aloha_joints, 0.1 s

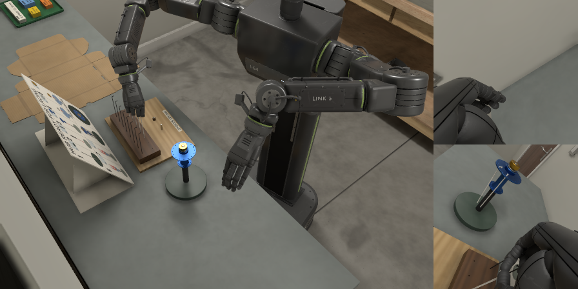R joints 111 86 -122 117 107 -47 -35, 425 -309 155, 0 0 -100, 56 83 0, 0, tips 14 32 90, 16 43 92, 5 37 55, -8 35 50, -18 34 44. L joints 129 43 -114 107 85 -68 64, 546 158 347, 0 0 -100, -100 0 0, 81, tips 13 10 103, 18 -89 104, 3 -90 105, -11 -90 102, -24 -88 86. Torso joints 785. Base. Camera 1070 479 1155, -52 -39 -76, -60 80 0
[2.257, 0.754, -1.996, 1.864, 1.480, -1.184, 1.122, 1.00, 0.013, 0.010, 0.103, 0.018, -0.089, 0.104, 0.003, -0.090, 0.105, -0.011, -0.090, 0.102, -0.024, -0.088, 0.086, 1.940, 1.507, -2.127, 2.039, 1.862, -0.825, -0.607, 0.00, 0.014, 0.032, 0.090, 0.016, 0.043, 0.092, 0.005, 0.037, 0.055, -0.008, 0.035, 0.050, -0.018, 0.034, 0.044, 0.785, 0.000, 0.000, 0.000]

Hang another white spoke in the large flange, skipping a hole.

[2.257, 0.754, -1.996, 1.865, 1.480, -1.184, 1.123, 1.00, 0.013, 0.010, 0.103, 0.018, -0.089, 0.104, 0.003, -0.090, 0.105, -0.011, -0.090, 0.102, -0.024, -0.088, 0.086, 1.963, 1.514, -2.101, 2.045, 1.870, -0.867, -0.591, 0.00, 0.015, 0.035, 0.089, 0.017, 0.039, 0.089, 0.005, 0.037, 0.055, -0.008, 0.035, 0.049, -0.018, 0.033, 0.045, 0.785, 0.000, 0.000, 0.000]
